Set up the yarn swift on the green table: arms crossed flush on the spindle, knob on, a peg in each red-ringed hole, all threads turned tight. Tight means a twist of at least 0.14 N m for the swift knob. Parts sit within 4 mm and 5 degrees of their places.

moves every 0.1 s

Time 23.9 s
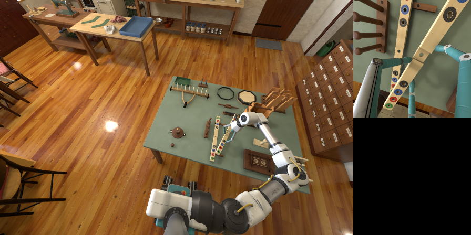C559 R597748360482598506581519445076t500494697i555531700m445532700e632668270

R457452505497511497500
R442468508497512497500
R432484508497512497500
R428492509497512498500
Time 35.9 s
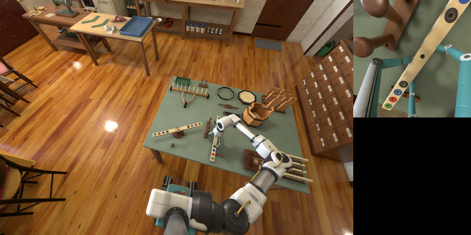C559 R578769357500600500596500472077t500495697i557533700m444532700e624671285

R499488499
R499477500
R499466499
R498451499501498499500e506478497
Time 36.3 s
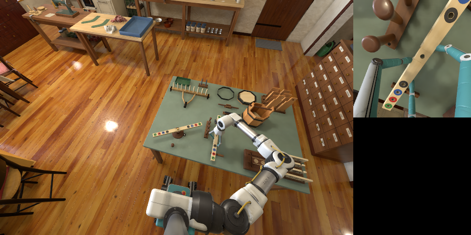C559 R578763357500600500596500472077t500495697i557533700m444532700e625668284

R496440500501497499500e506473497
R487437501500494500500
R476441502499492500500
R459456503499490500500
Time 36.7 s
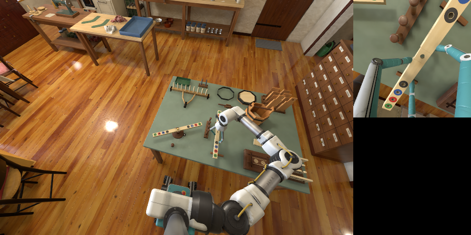C559 R575744358500600501598500478077t500495697i557533700m444532700e625660285

R445471505500489500500
R436485506500488500500
R432493507500488500500
R432497507500489500500
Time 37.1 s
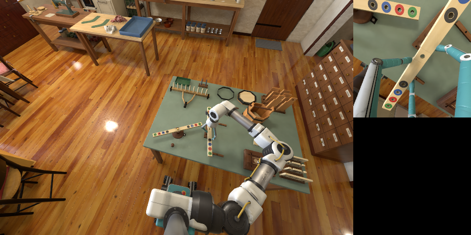C559 R558737359500600500599500490077t500495697i557533700m444532700e617658296

R431498507500489500500e461501537
R432498507501489500500e460499535
R432498507501489500500e457499534
R432499507501489500500
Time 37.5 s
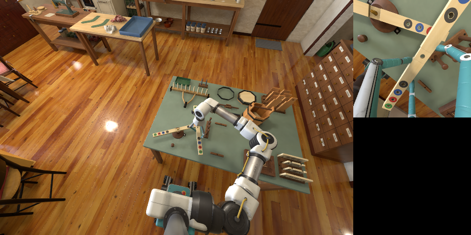C559 R533736362500600500600500504077t500495697i557533700m444532700e603657308

R432499507500489500500
R432500506500489500500
R433502506501489501500
R442508505501490501500
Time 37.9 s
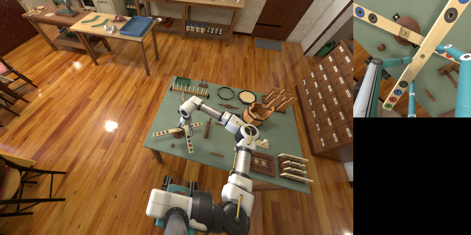C559 R510736364500600500598500517077t500495697i557533700m444532700e586658318

R453513504501492501500
R470517502501494500500
R483517501
R493513500500498500500
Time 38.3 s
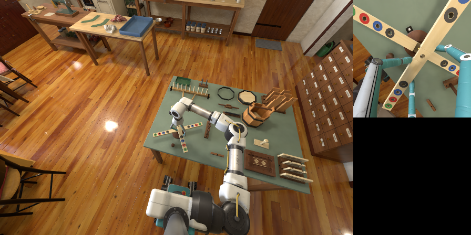C559 R499742366500600501597500525077t500495697i557533700m444532700e576661322

R497508499
R499503499
R499501499501500500500
hold
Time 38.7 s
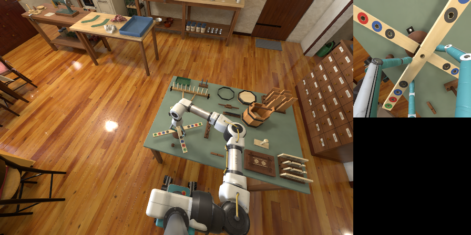C559 R498744366500600500597500526077t500495697i557533700m444532700e575663322

hold
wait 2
R500500499
R500503499499500499500
R500505499
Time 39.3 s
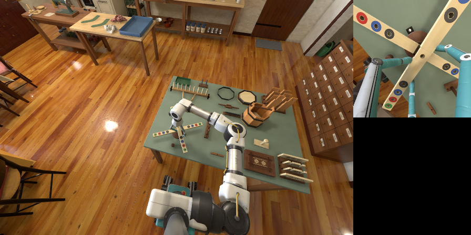C559 R498745366500600501597500526077t500495697i557533700m444532700e576663322

R499506499
R499506499
R499506499
R499506499
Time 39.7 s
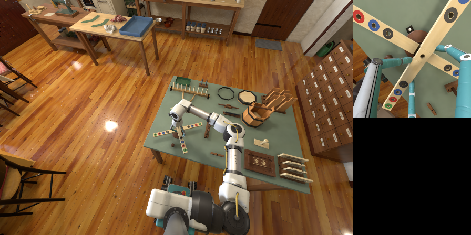C559 R498747366500600500597500526077t500495697i557533700m444532700e575664322

R499505499
R499505499
R499505499
R499505499
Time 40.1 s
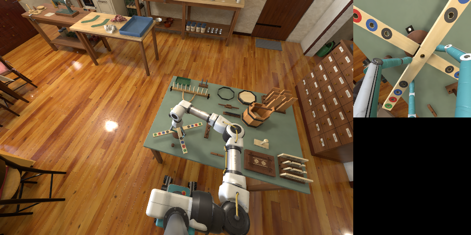C559 R498750366500600500597500526077t500495697i557533700m444532700e575665322

R499505500
R499505500
R499506499
R499504499
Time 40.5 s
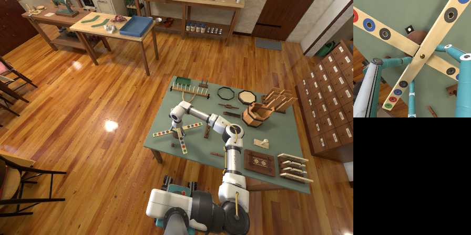C559 R498752366500600500597500526077t500494697i556533700m444532700e574666322

R499503499
R499504499
R499504499
R499504499
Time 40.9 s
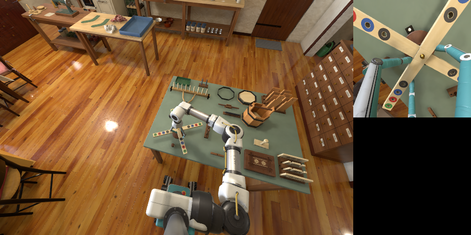C559 R498753366500600500597500526077t500494697i556532700m444532700e574667322

R499504499
hold
hold
Rt500509497i497499500m503499500
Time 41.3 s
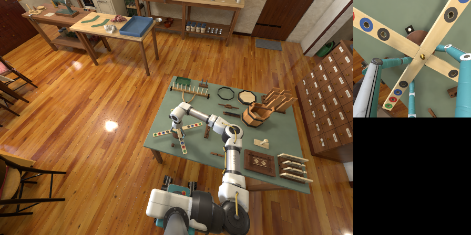C559 R498754366500600500597500526077t500495697i556533700m444533700e574668322

R499499499t500503499i499500500m501500500
R499497499t500499500i501500500m499500500
R500494499t500498500i502499500m498499500
R500486499t500498500i503500500m497499500
R498476498t500498500i503501500m497500500
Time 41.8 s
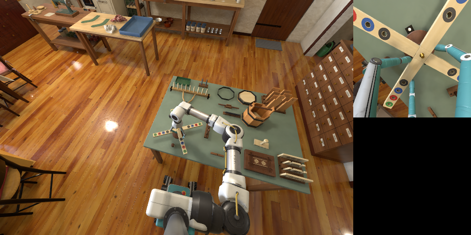C559 R498752365500600500597500526082t500492697i558533700m442533700e574667322

R495465491500499500500t500491501i506503500m494503500
R490459482500498500500t500477502i510506500m490506500
R485465469500497500500t500468502i514508500m487508500
R480477459500496500500t500463501i515509499m485509499
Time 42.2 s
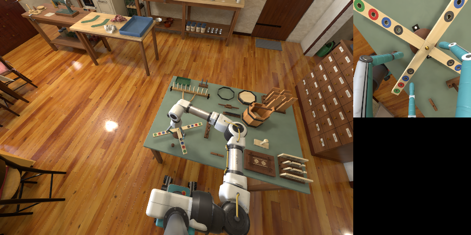C559 R495740359500600500596500528120t500464699i571541700m430540700e576661322

R477496453499495500500t500464500i515509499m485509499
R478511454499495500500t500474500i508505500m491505500
R483523465499496500500t500486500i502501500m498502500
R489528478500497500500i497498500m503499500
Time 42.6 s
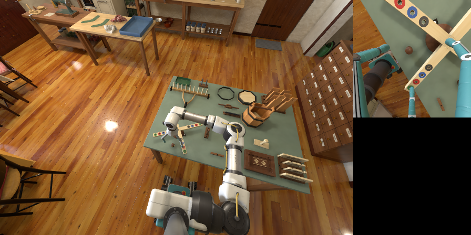C559 R489744345500600500594500533157t500432700i581547700m419547700e574662323

R494526489i497498500m504498500
R497520495i497498500m503498500
R498511498i497498500m503498500
R499505499i496498500m504498500
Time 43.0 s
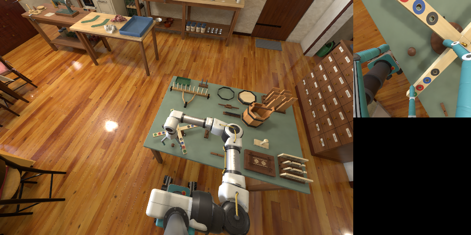C559 R488750344500600500594500534150t500432700i577544700m424544700e573666322

Ri496498500m504498500
R499500499i496498500m504498500
Ri496498500m503498500
Ri498499500m503498500
Ri498499500m503498500
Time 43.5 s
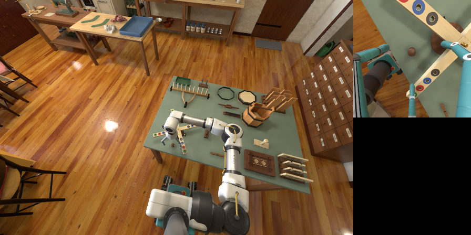C559 R488751344500600500594500534143t500432700i572542699m429541700e573666322

Rt500501500m501499500
R499503499t500507500i494496500m505497500
R499509499t500511500i490494500m509495500
R499516499t500511500i489494500m510494500
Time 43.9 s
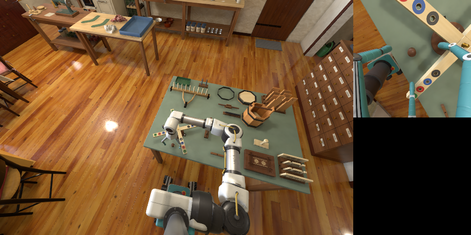C559 R488752344500600500594500534129t500438700i566538699m435538700e573667322

R499521500t500512500i489494500m510494500
R499524499t500512500i489494500m510494500
R499525499t500512500i489494500m510494500
R499525499t500512500i489494500m510494500
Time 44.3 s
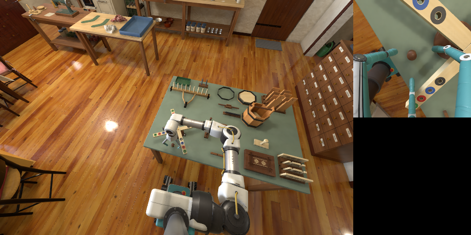C559 R488761344500600500594500534095t500455700i551529699m449529700e573671322

R499525499t500512500i489494500m510494500
R499522499t500512500i489494500m510494500
R499519499t500505500i490494500m510494500
R499514500t500506500i490494500m510494500
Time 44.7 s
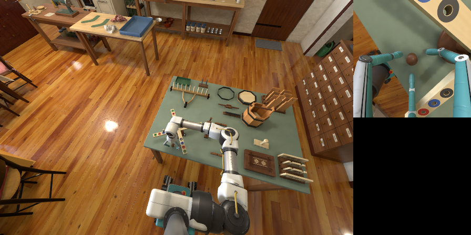C559 R488768343500600500594500534070t500467700i539523699m460523700e572676321

R499509500i490494500m511494500
R499505499i490494500m511494500
R499502499t500504499i496497499m504498499
Rt500500499i500499500m501500500
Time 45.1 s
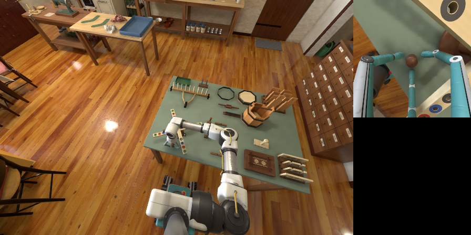C559 R488770344500600500594500534049t500472699i528516699m472516699e571677321

Rt500499500i498498500m502499500
Rt500505499i491495499m509495499
Rt500513497i482490496m518489495
Rt500502500i499500500m501499500
